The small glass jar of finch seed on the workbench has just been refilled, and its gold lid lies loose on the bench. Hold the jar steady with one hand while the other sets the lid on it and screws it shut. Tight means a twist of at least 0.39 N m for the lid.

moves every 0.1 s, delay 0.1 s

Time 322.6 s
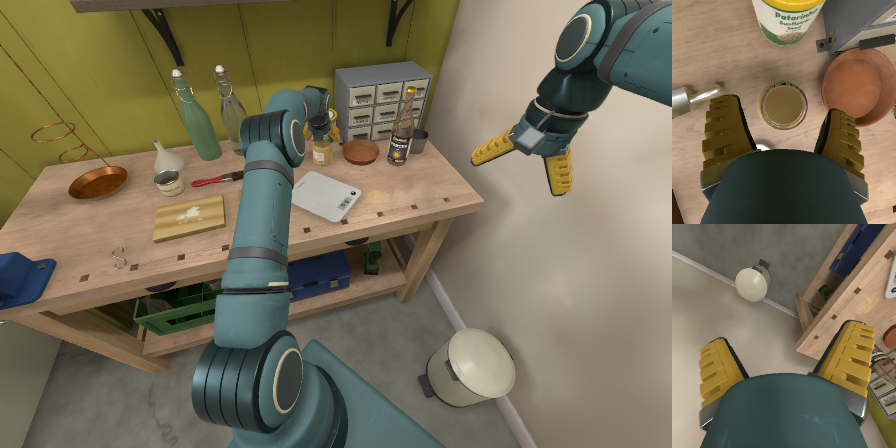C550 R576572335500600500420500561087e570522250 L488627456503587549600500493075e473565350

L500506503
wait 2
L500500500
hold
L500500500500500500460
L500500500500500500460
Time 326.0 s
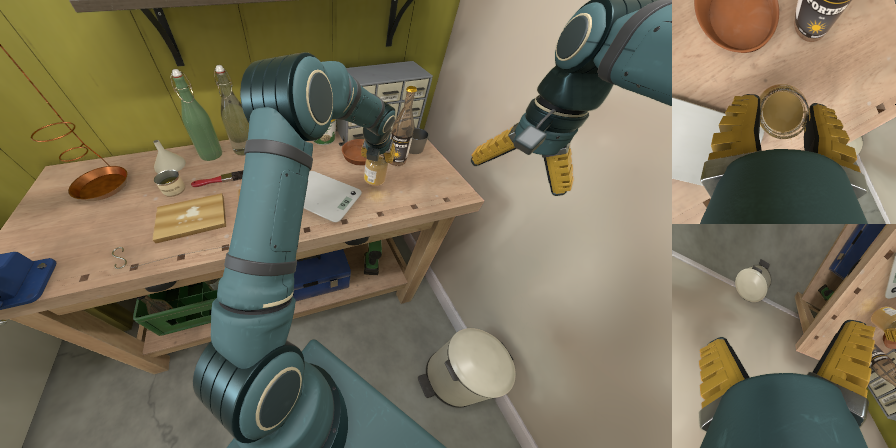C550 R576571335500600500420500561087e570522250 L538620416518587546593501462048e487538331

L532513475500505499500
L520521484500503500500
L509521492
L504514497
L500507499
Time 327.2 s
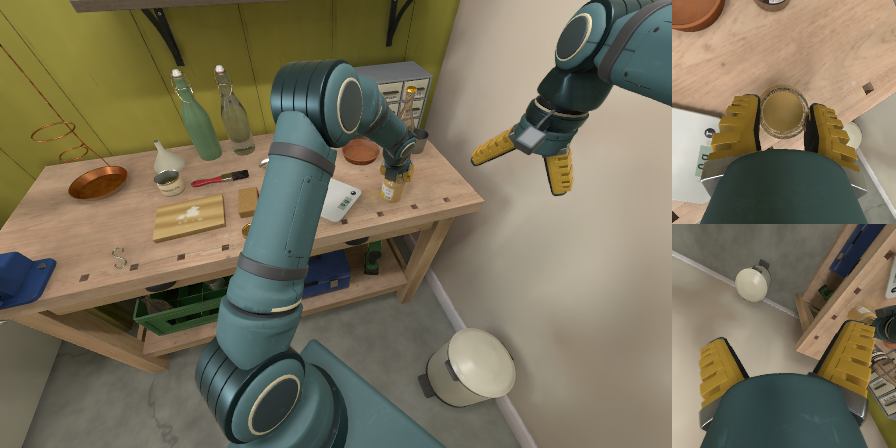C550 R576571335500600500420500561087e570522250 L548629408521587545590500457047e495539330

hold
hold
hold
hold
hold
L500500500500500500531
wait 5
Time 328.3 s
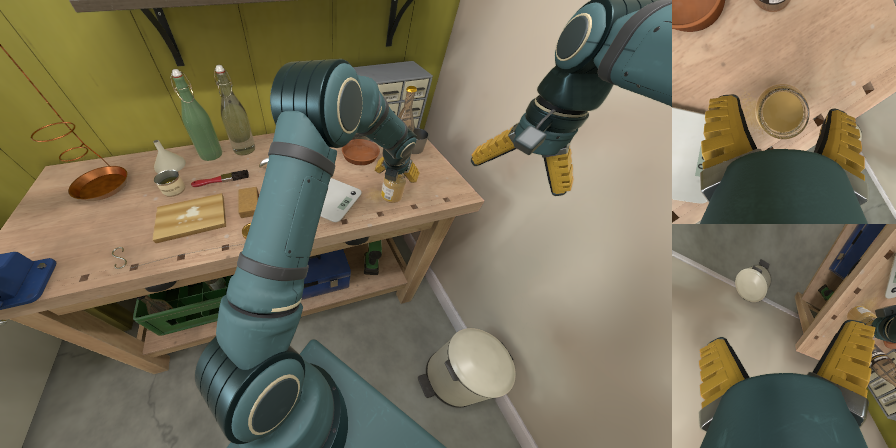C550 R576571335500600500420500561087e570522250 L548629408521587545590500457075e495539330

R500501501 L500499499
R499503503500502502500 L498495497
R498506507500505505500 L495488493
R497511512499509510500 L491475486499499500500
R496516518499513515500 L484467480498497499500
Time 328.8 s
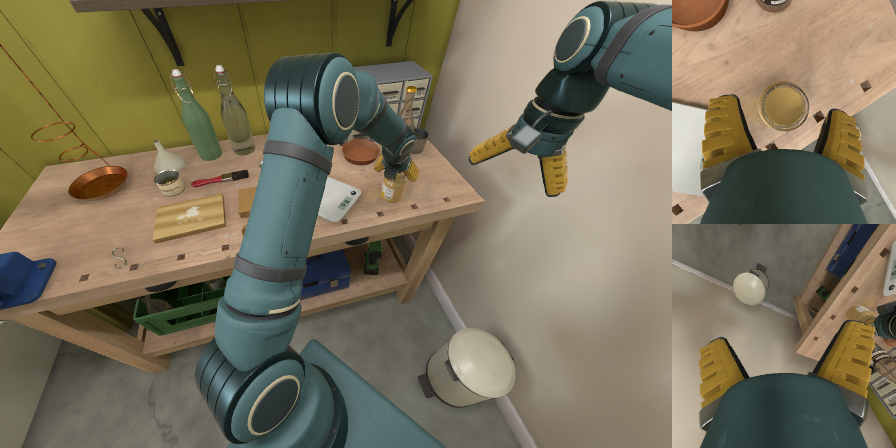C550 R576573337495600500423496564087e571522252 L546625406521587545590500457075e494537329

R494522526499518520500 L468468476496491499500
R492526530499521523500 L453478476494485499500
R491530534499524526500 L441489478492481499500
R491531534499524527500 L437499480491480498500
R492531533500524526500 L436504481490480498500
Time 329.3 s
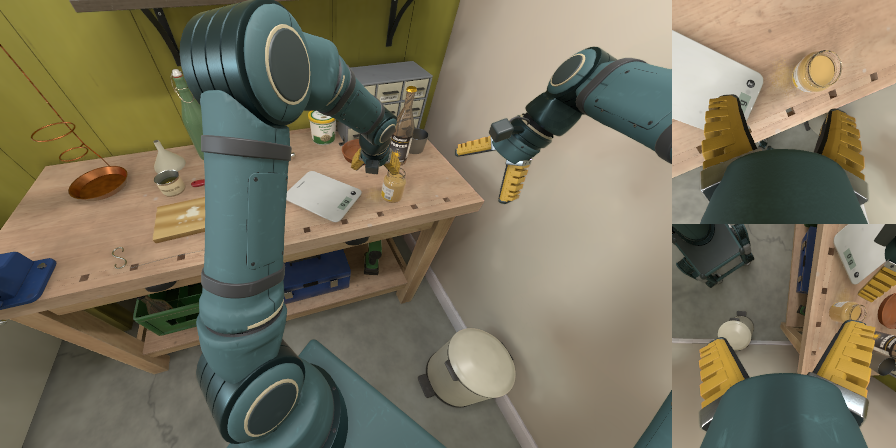C550 R572587353454589507462473588087e579536266 L522614394513591540598494482075e477523315

R492532533500525526500 L435504482490480498500
R493532532499525527500 L435503482491480499500
R493533532499524527500 L436503482491479499500
R493534531500524527500 L437504482491480499500
R493535530500525527500 L435504482490480498500
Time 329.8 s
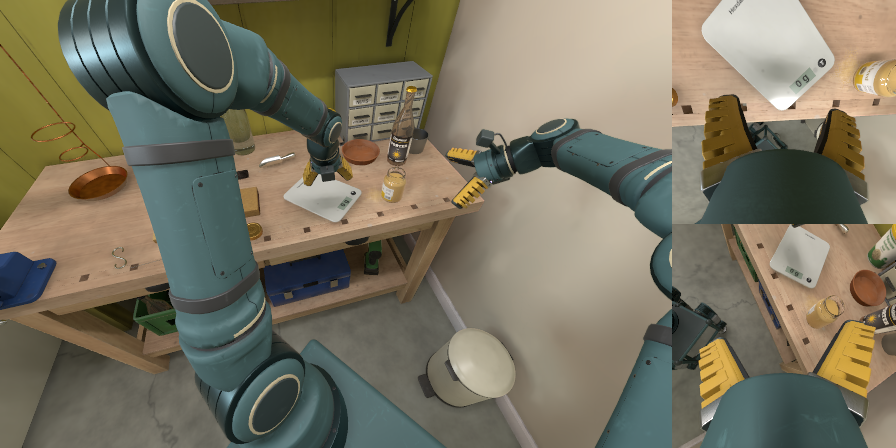C550 R568602368429564529511469594087e587548273 L492615385504595530598491516075e464519309

R493535529499525527500 L434503481490480498500
R493535529499525527500 L436502482491480498500
R493536528499525526500 L438503482491480499500
R494538529499524525500 L436504482491479499500
R494535527500518519500 L439509483491480499500
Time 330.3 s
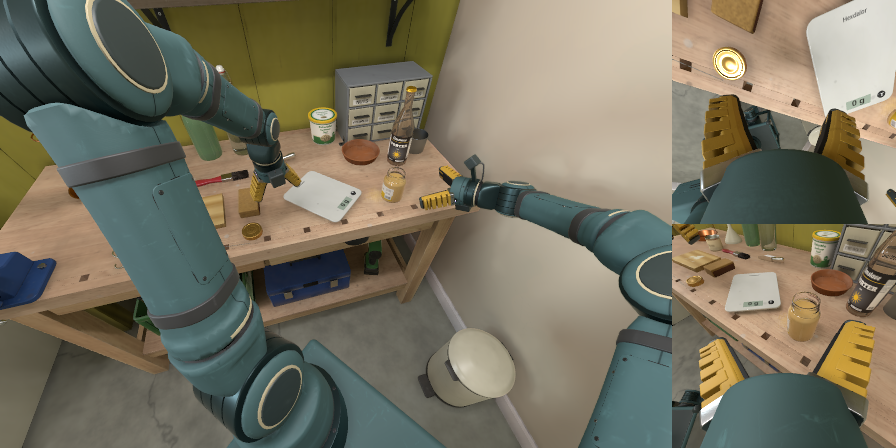C550 R565621383426529561561488579087e597567277 L459617376499599514586493551075e453518302

R494534526500513514500 L442517484491480498500
R495524519500507507500 L462533489492484499500
R497515512 L479544494494487499500
R499507506 L493539498497492500500
R499504503 L497526499
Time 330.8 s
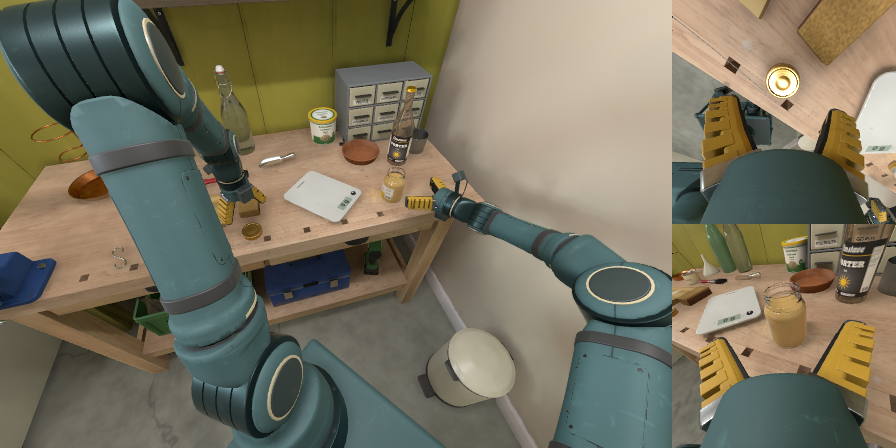C550 R562634393433517572573500568087e598586283 L438633369500600500566500575075e452524312

L500512499500499500500
L500505500
hold
hold
L501500500
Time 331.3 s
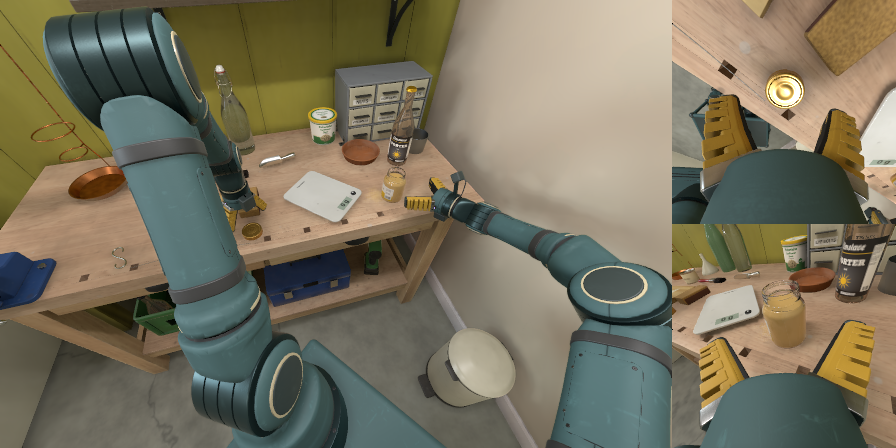C550 R562634393433517572574500568087e598586283 L437636370500600500566500575075e453525315

hold
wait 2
R496501503 L500503500
R492503508 L500508500
R486507515 L501516500
R481510521 L501522501
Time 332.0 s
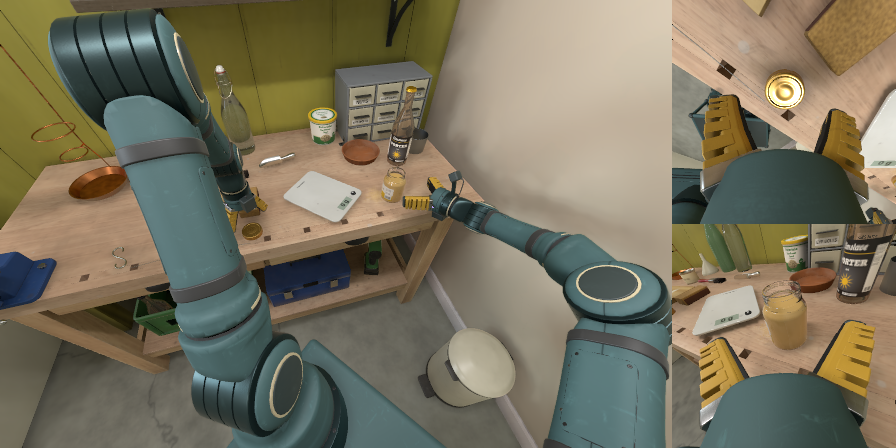C550 R561635395433517572573500568087e597587285 L438638370500600500566500575075e453526316

R477512525 L501525500
R478512525 L500524501
R481511520 L500519500
R487508514 L500513500
R493504508 L500507499
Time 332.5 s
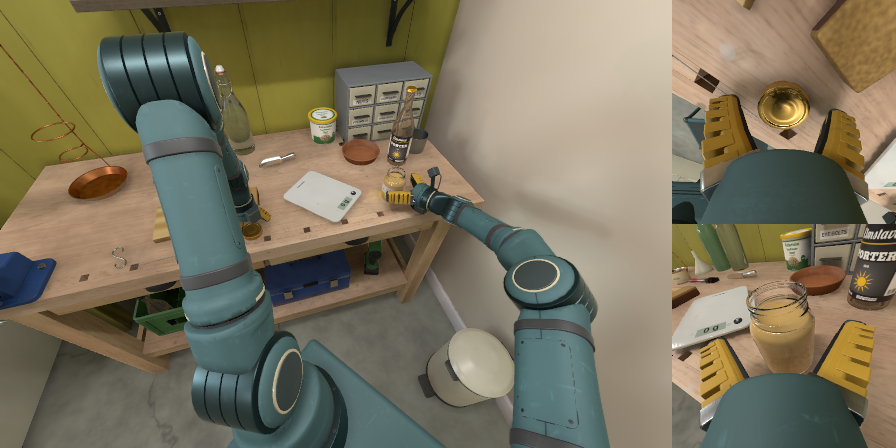C550 R551640406433518572573500568087e583597294 L438649370500600500566500575075e454532324

R497502504
L501501500
hold
R500500500 L500500500
hold
R500500500500500500460 L500500500500500500460
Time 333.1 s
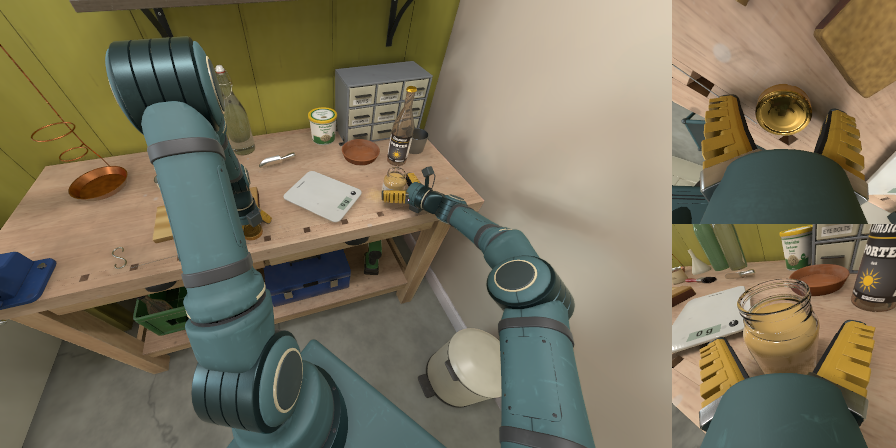C550 R549642409433517572573500568087e579600295 L438651370500600500566500575075e454533325

R500500500500500500460 L500500500500500500460
R500500500500500500460 L500500500500500500460
hold
R500500500500500500460
R500500500500500500460 L500500500500500500460
R500500500500500500490 L500500500500500500490
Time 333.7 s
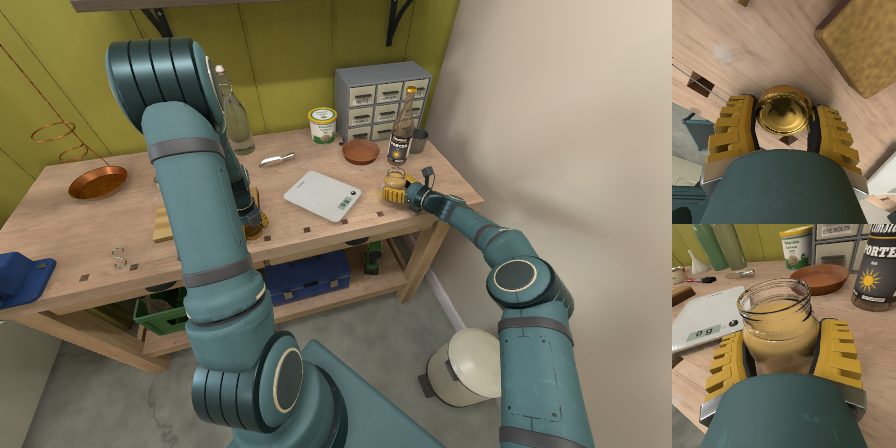C550 R548642409433517572573500568064e579600295 L438651370500600500566500575054e454533325

R500500500500500500490 L500500500500500500490
R500500500500500500490 L500500500500500500490
R500500500500500500490
hold
hold
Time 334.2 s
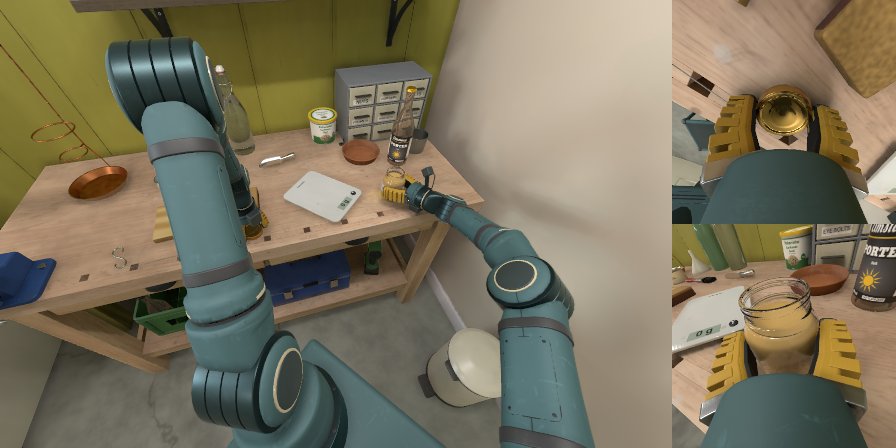C550 R548642409433517572573500568063e579600295 L438651370500600500566500575054e454533325

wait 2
L500495500
L501487501
L508476503
L516468506500499500500
L531468511500497500500
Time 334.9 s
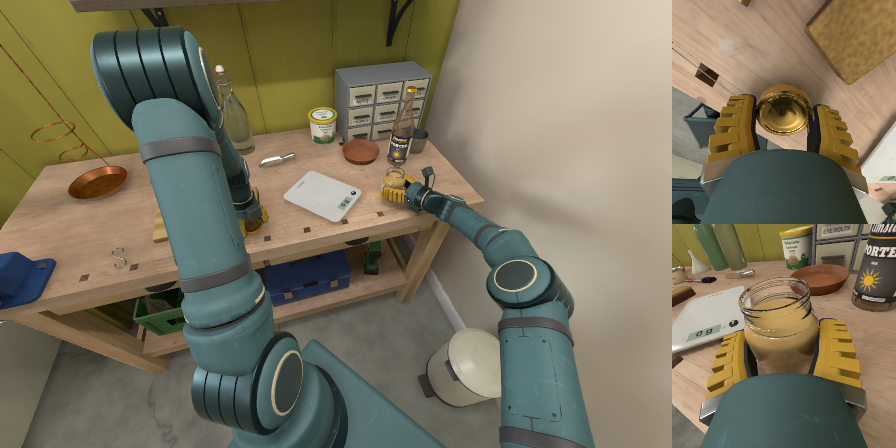C550 R548642409433517572573500568063e580600295 L440644370500600500566500575054e454530322

L542472515500495500500
L550478519499493500500
L553482519499492500500
L554485519500492500500
L554486519500492500500
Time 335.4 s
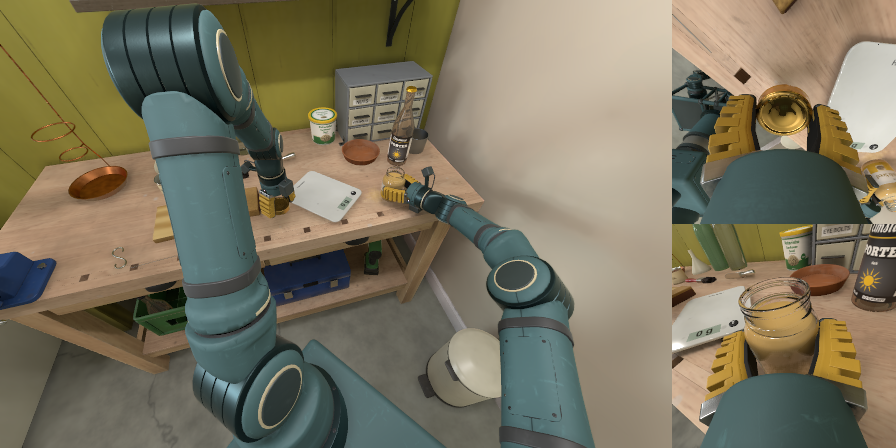C550 R548642409433517572573500568063e579600295 L463632379500600500557500582054e463525317

L554486520500491500500
L554486520500491500500
L553485519500492500500
L553485519500492500500
L552486519501492499500
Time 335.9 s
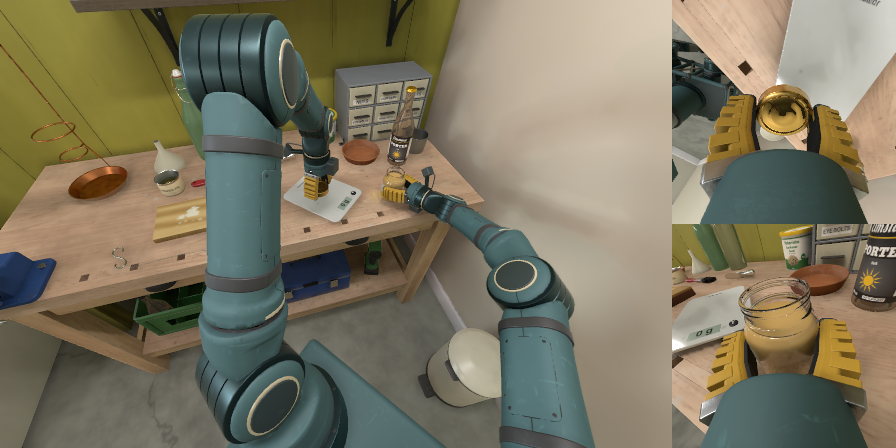C550 R548642409433517572573500568063e579600295 L491624389499600499544501590054e477527320

L553486519501492499500
L554486520500492500500
L554488520500492500500
L554491520500492500500
L553493519500492500500
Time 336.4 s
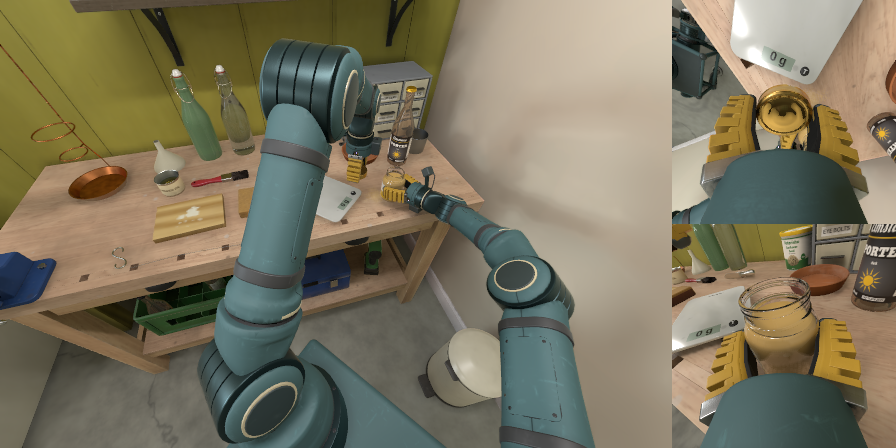C550 R548642409433517572573500568063e579600295 L522617400500600500528501596054e497536326

L553497519501493500500
L553500519501494499500
L542504516500496499500
L532506512
L518508507
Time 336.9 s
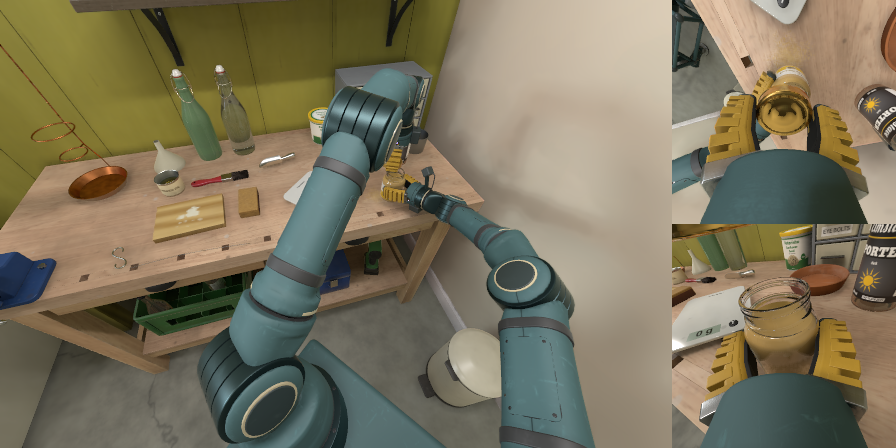C550 R548642409433517572574500568063e579600295 L544617408500600499520501598054e509549332

L509508504
L503506502
hold
hold
hold
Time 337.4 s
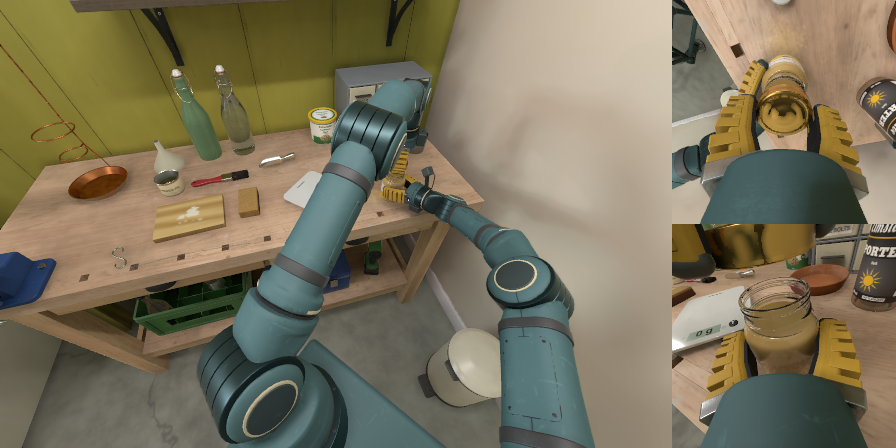C550 R548642409433517572573500568063e579600295 L548620409500600500520500598054e513555334

hold
L500501500
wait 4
L500502500
L500503500
L500505500
L499506500
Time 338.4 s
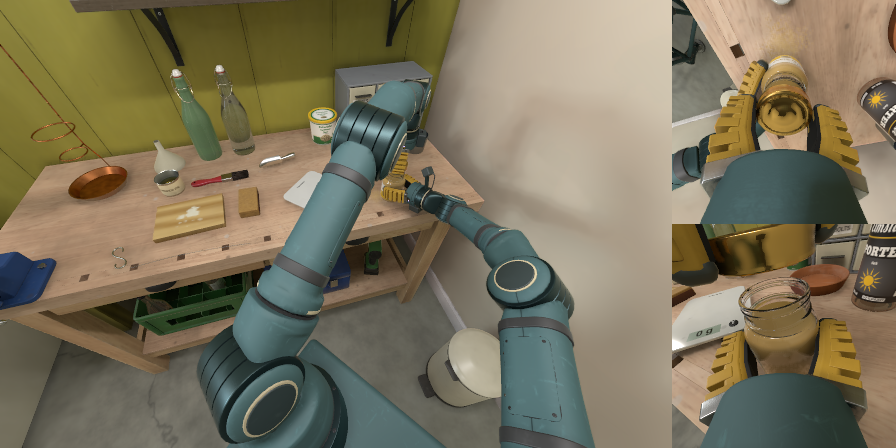C550 R548642409433517572573500568063e579600295 L548620409500600500520500598054e513555334

L499506500
L500506501
L500506501
L500506500
L500505500
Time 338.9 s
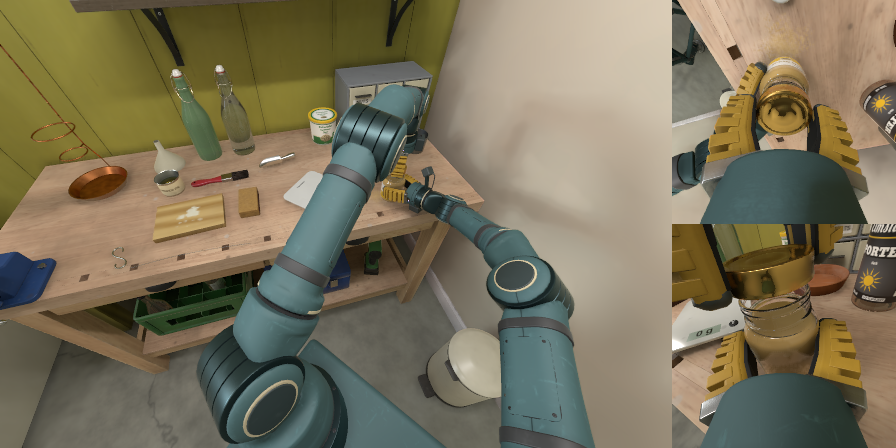C550 R548642409433517572573500568063e579600295 L548624409500600500520500598054e513556335

L500505500
L500506500
L500507500
L500506500
L500505500
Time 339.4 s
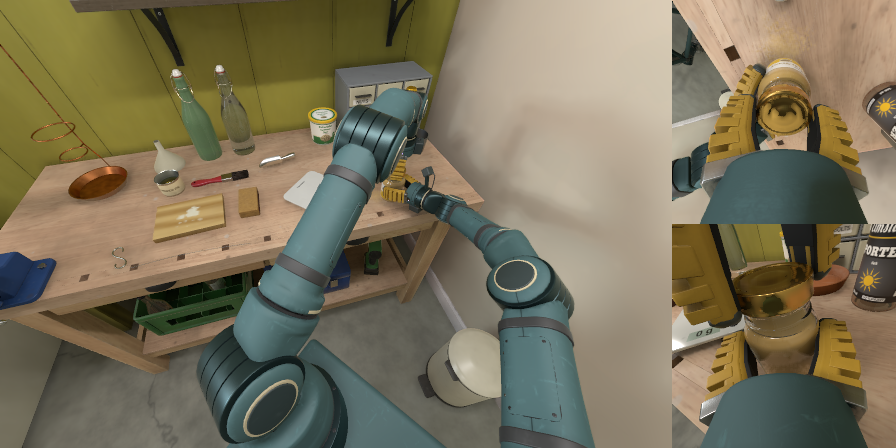C550 R548642409433517572573500568063e579600295 L548627409500600500520500598054e513557335

hold
hold
L500503500500505500500
L500505500500514500500
L500506500500526500500
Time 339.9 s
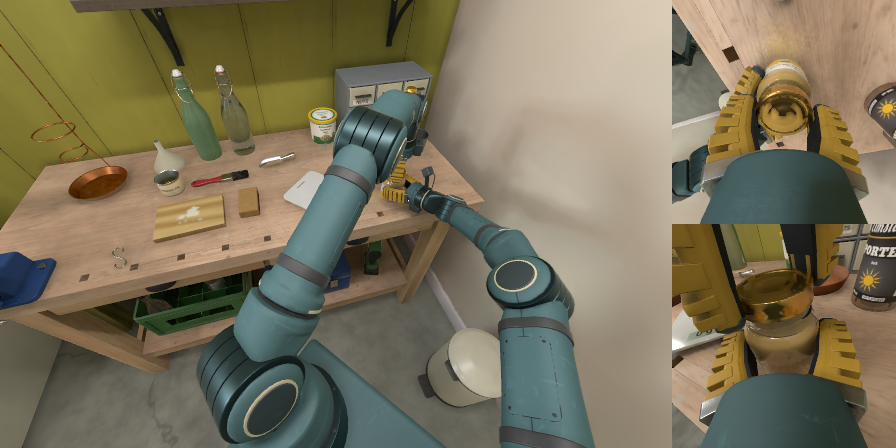C550 R549642409433517572573500568063e579600295 L548628410500600500525500597054e513557336

L500507500500536500500
L500507500500543500500
L500507500500545500500
L500507500500545500500
L500508500500546500500
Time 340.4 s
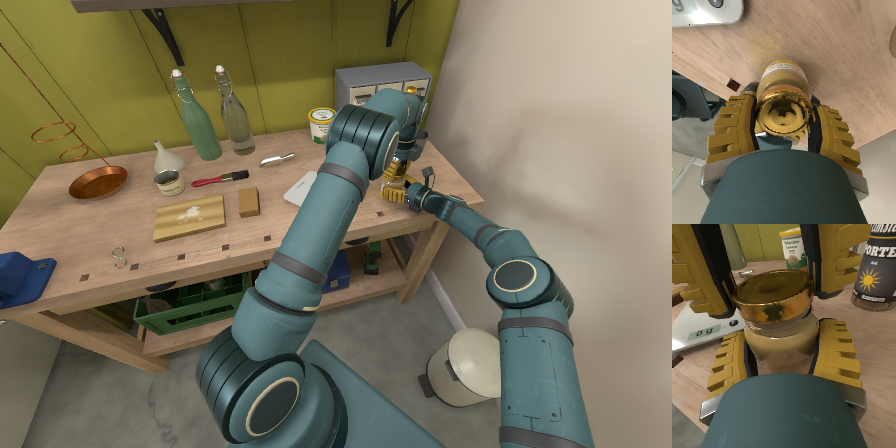C550 R549642409433517572574500568063e579600296 L548628410500600500574500567055e510557337

L500508500500545500500
L500507500499546501500
L500507501499545501500
L500508501499545500500
L499508501499546500500
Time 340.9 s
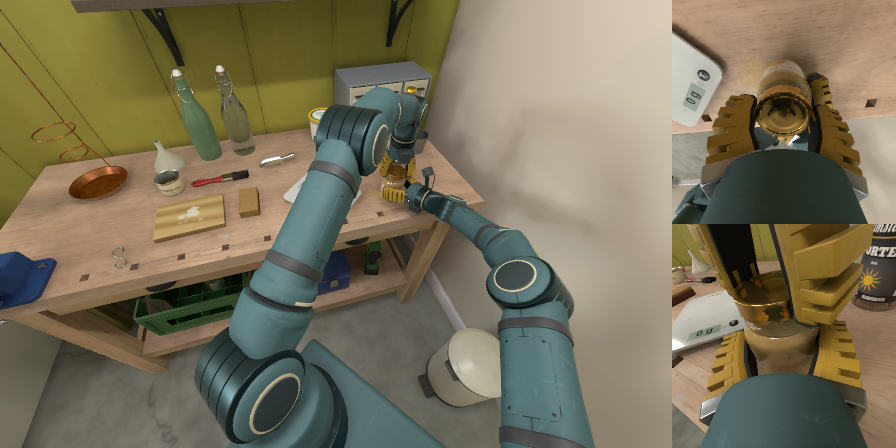C550 R549642409433517572574500568063e579600296 L548628410500600500600500493055e507557339

L499507500500546500500
L499507500500546501500
L500507501499546501500
L500508501499546501500
L500508501500546501500
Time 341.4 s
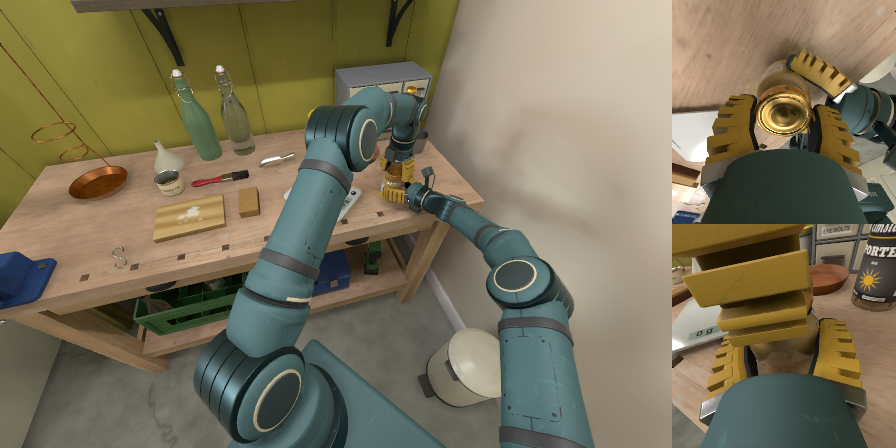C550 R549642409433517572574500568063e580600296 L548628410500600500564500423055e503558341

L500508500500546500500
L500508501500545500500
L500508501500546501500
L500508501500545501500
L500507501500546501500
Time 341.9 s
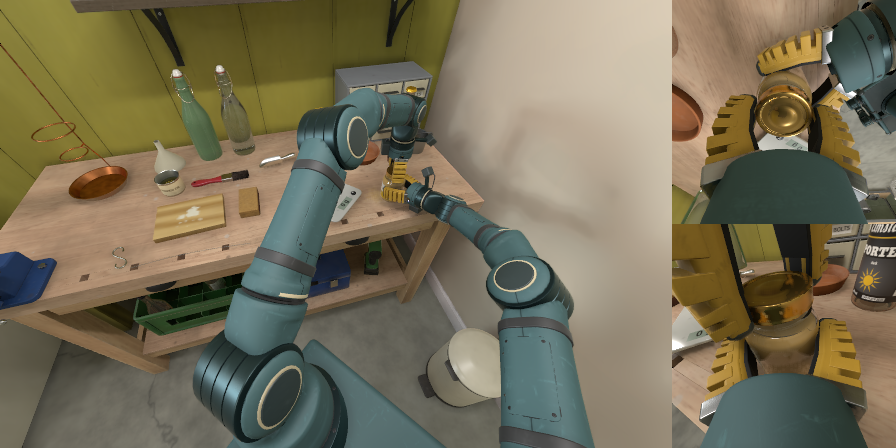C550 R549642409433517572574500568063e580600296 L548628410501600500489500401055e499559343

L500508501500546501500
L500508501500546500500
L500508500500545500500
L500507500500546500500
L500507500500545501500
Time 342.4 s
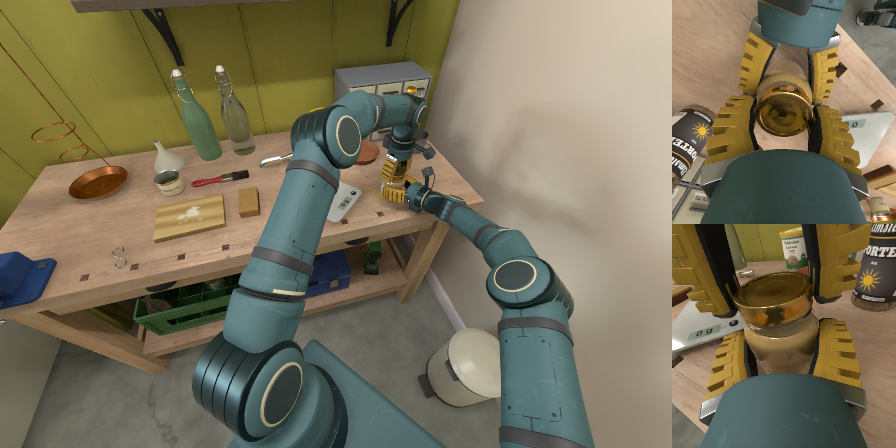C550 R549642409433517572574500568063e579600296 L548629410500600500420501440055e496561345

L500507501500542501500
L500508501500539500500
L500508500499531500500
L500508500499524500500
L500507500500517500500
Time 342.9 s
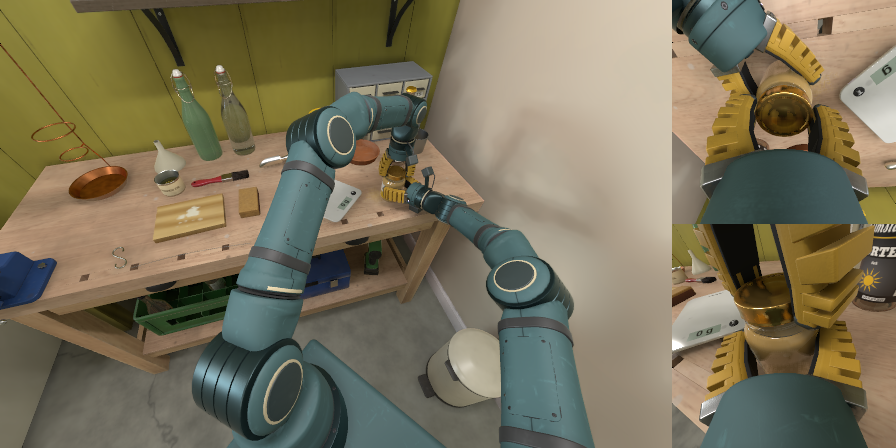C550 R549642409433517572574500568063e580600296 L548629410500600500400500506055e494563347

L500508500500513500500
L500508500500510500500
L500508500500508501500
hold
L500507500499503500500
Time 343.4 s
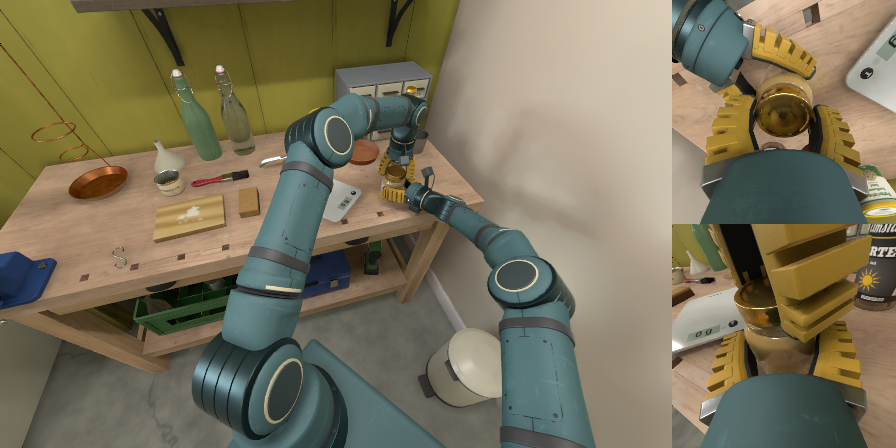C550 R549642409434517573574500567063e580600295 L548629410500600501403500526055e494563347

L500506500
hold
L500506500500502500500
L500507500500504500500
L500508500500506500500
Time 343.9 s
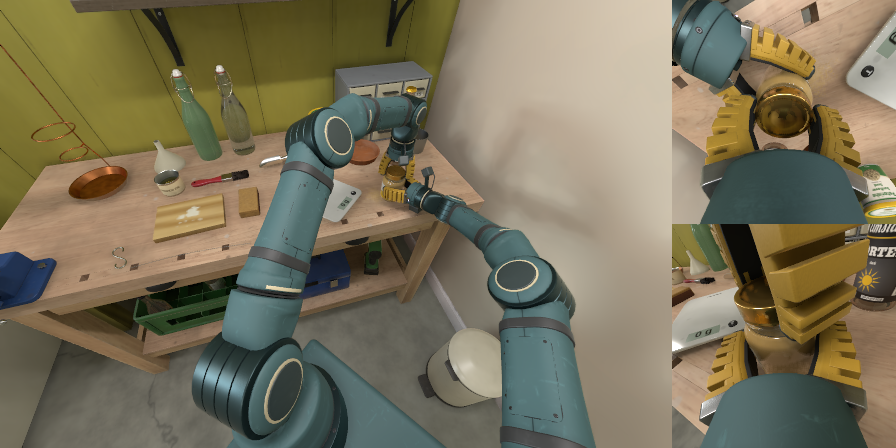C550 R549642409434517573574500567063e580600295 L548629410500600500404500528055e494564347

hold
L500508500
hold
hold
L500508500499503500500
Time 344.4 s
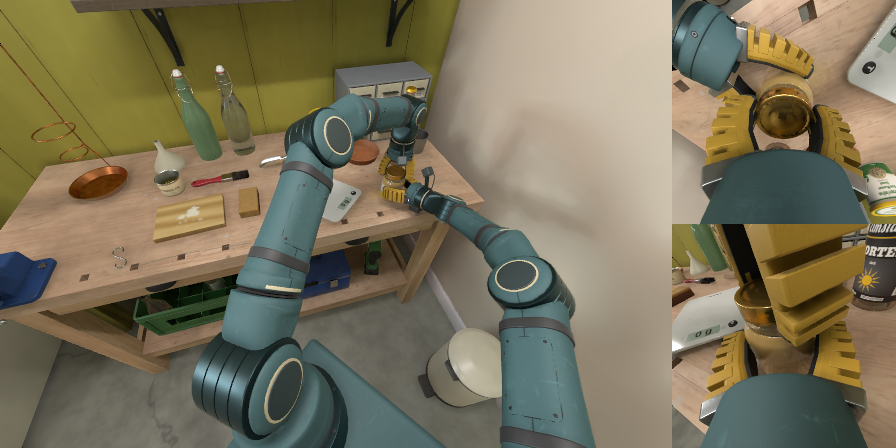C550 R549642409434517573574500567063e580600296 L548629410500600501405500532055e493564347

L500508500499505500500
L500509500499506501500
hold
hold
hold
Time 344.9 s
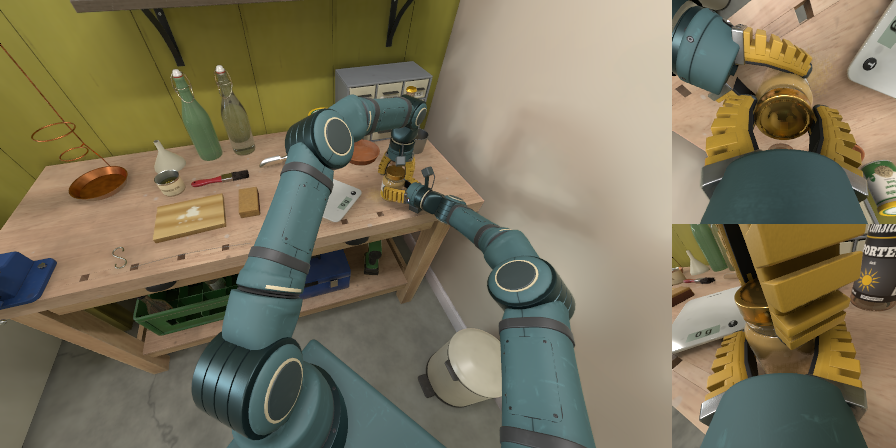C550 R549642409434517573574500567063e580600296 L548630410500600500407500536055e494564347

L500508500500503500500
L500508500500505500500
L500509500499505500500
L501509499499504500500
hold
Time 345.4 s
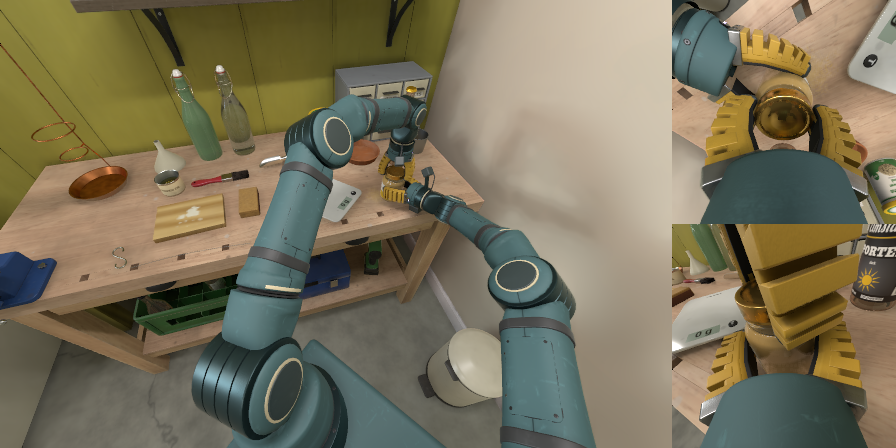C550 R549642409434517573574500567063e580600296 L548630410500600501408500539055e493564347

hold
L501506500499502500500
L500506500499503500500
L500505500500505500500
L500505499500506500500
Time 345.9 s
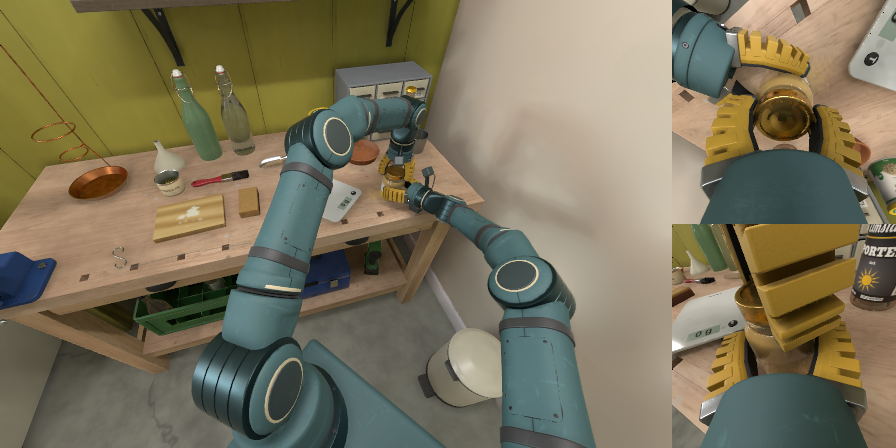C550 R549642409434517573574500567063e580600295 L548630410500600500409500541055e493564347

L501505499499505500500
L501505499499504500500
hold
L501505499500503500500
hold
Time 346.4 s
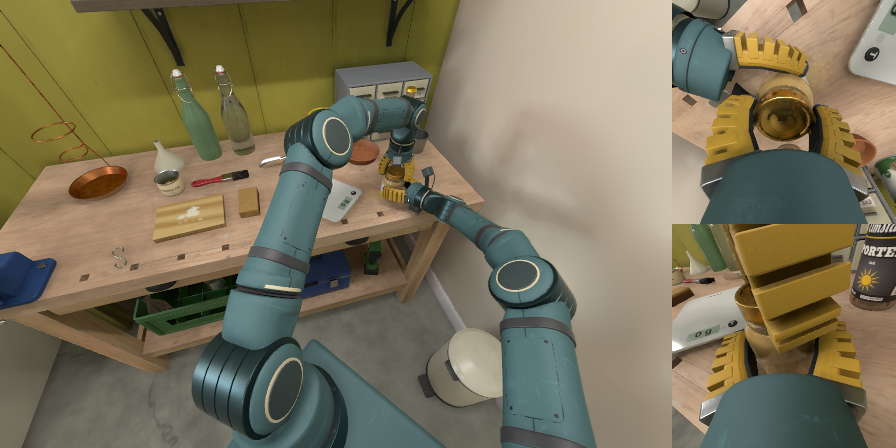C550 R549642409434517573574500567063e580600295 L548630410500600500411500545055e493564348

hold
R499500500500498500526 L500504500499501500516
L500503500499500500500
L500502500
hold
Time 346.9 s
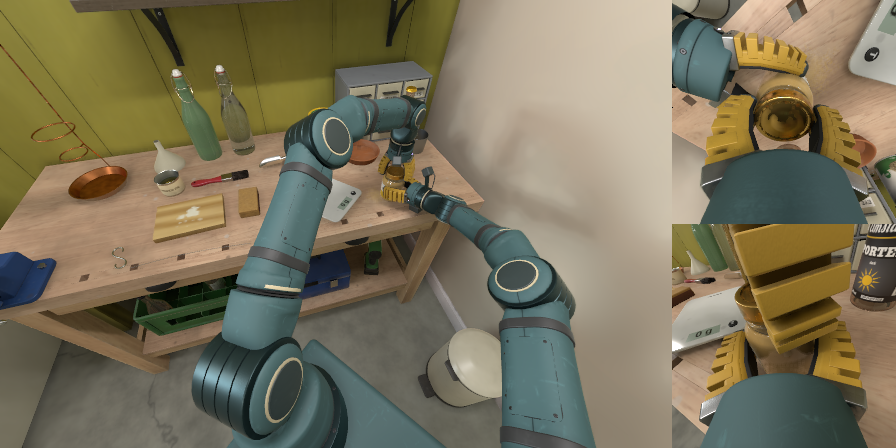C550 R548642409433517573574500568068e580600295 L548630410500600500411500545064e493564347

hold
R501500499 L500499500
R505499496
R510497490 L500499500
R519494481 L500499500502499500500
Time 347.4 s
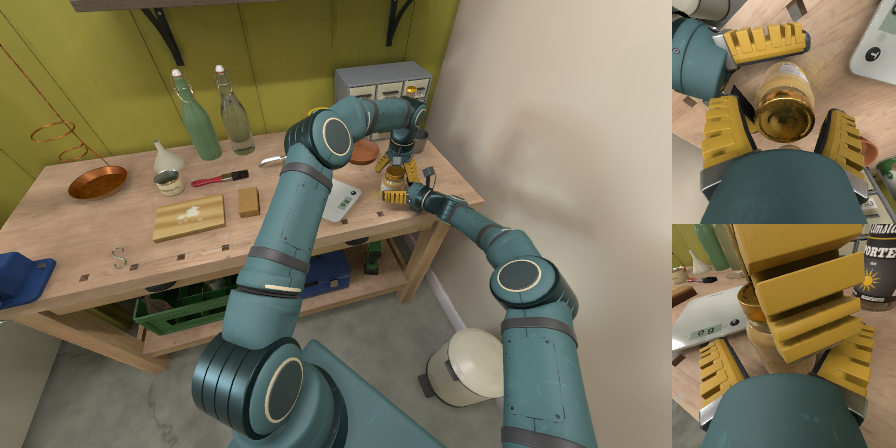C550 R550641407433517572573500568087e582598294 L548631410500600500411500546075e493565347

R525489473 L500499499505498498500
R528483470 L500499500509497497500
R525480472 L499499500512496495500
R520483479 L500499500514496494500
R512488487 L500499499515495494500
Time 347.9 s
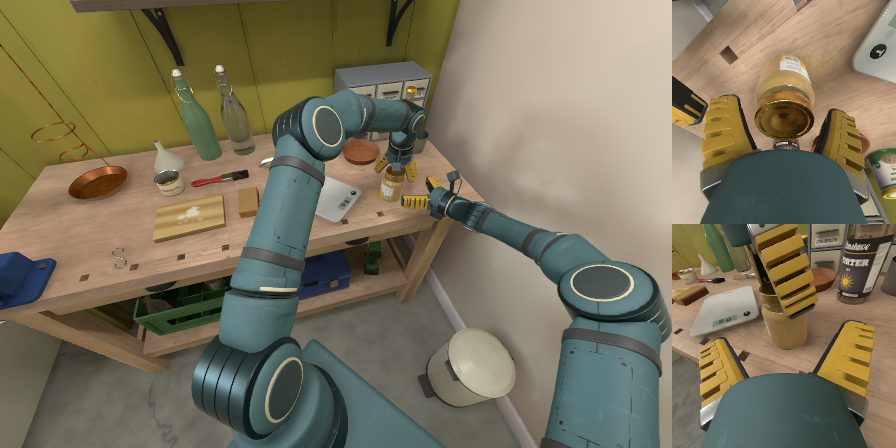C550 R563633393433517572574500568087e598586283 L547630410506598517409499541075e488556345

R505494495 L500499499516495494500
L499499499516495493500
L500498499515495494500
L500498499514495494500
L501499499510497496500
